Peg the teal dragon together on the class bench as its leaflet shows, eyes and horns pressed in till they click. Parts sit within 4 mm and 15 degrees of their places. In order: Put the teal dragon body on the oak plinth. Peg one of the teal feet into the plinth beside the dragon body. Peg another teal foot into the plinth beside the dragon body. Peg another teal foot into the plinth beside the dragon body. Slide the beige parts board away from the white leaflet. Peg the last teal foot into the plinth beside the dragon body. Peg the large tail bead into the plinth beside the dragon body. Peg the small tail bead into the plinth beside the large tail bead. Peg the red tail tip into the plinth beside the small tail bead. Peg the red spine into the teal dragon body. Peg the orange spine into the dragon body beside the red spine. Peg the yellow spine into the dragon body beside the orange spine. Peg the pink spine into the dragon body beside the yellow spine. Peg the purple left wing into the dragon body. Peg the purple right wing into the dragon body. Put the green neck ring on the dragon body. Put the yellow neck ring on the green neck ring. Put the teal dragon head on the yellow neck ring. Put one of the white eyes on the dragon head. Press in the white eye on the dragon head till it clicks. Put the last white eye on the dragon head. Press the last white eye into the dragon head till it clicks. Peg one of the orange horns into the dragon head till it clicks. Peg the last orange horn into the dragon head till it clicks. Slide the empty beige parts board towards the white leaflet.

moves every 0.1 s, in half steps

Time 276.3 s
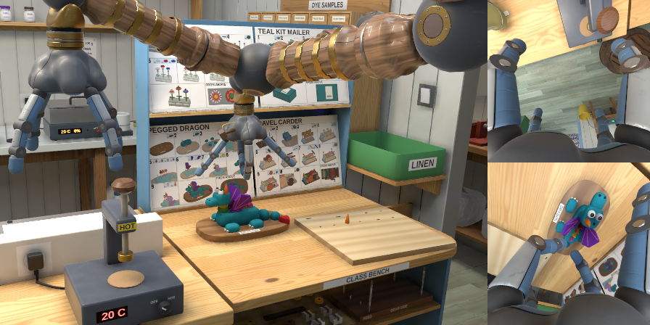C515 R506604632506600504483497598018t500481679i641500662m500519679r355500658e595496649 L423554480500600500553500585195t500610679i610500679m500390679r390500679e508518530

R604498522497526501500i505500496e587490535
R602498521499526502500i504500496r498500498e589490530 Le499496497
R603502517497526501500e588496525
R601496519499526502500i503500497
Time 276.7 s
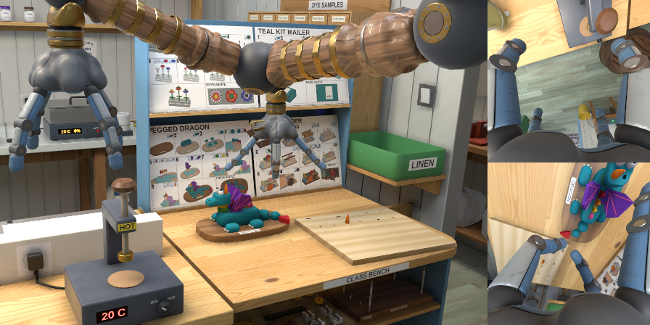C515 R528604637504600502503498600018t500481679i643500661m500519679r356500659e617493656 L423554480500600500553500585195t500610679i610500679m500390679r390500679e508518530

R601502519499526502500
R598504520499526502500
R598512520497526501500e590502507
R597526518497526501500i504500496e584504501
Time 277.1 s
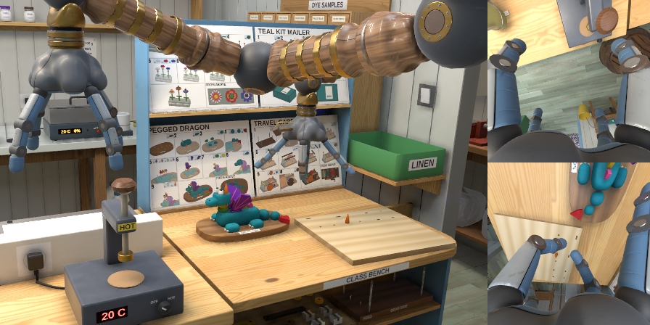C515 R548606641502600501521498598018t500481679i643500660m500519679r356500659e640492659 L423554480500600500553500585195t500610679i610500679m500390679r390500679e508518530

R593538516499526502500
R587548516499526502500
R583552515499524502500
R584556513499524502500i503500497e569532488
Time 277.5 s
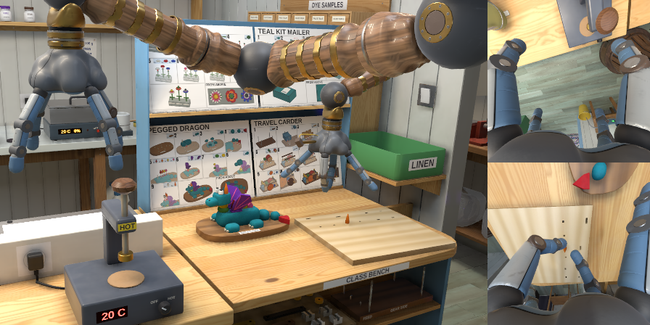C515 R570618646500600500542500591018t500481679i643500660m500519679r356500659e659497657 L423554480500600500553500585195t500610679i610500679m500390679r390500679e508518529

R581552515499526502500e567528485
R574546512499522502500e557528484
R562540511501518503500i503500497
R548528508502514501500
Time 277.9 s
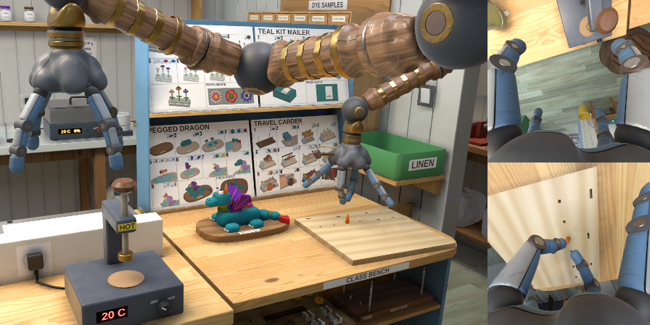C515 R585628649498600500556501583018t500481679i642500661m500519679r356500659e674502653 L423554480500600500553500585195t500610679i610500679m500390679r390500679e508518529

R532518504500510500500
R516510501i503500497
hold
hold
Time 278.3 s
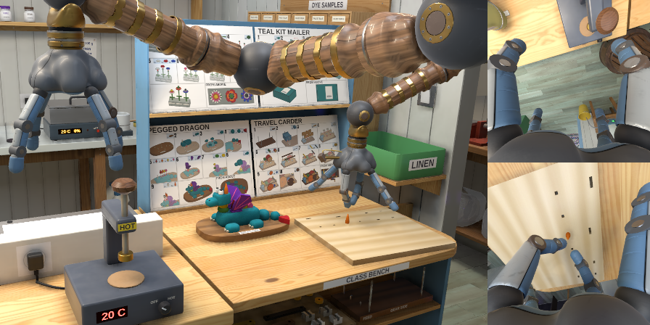C515 R588630650498600499558501581018t500481679i641500662m500519679r356500659e678504652 L423554480500600500553500585195t500610679i610500679m500390679r390500679e507518529

Ri503500497
hold
Ri503500497
R501498496i503500497
Ri506500494
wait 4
R499498497
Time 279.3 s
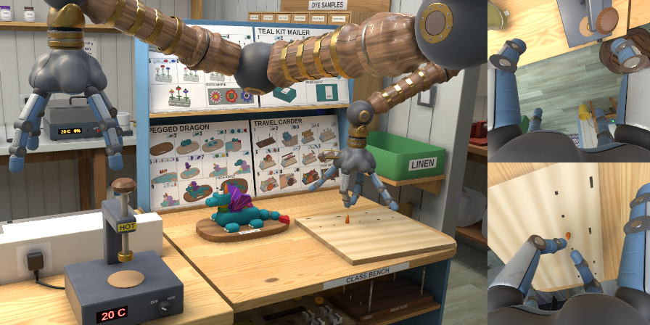C515 R588630650499600500558501581018t500481679i640500663m500519679r356500659e678504652 L423554480500600500553500585195t500610679i610500679m500390679r390500679e508518529

hold
hold
hold
R497512495
R496526492
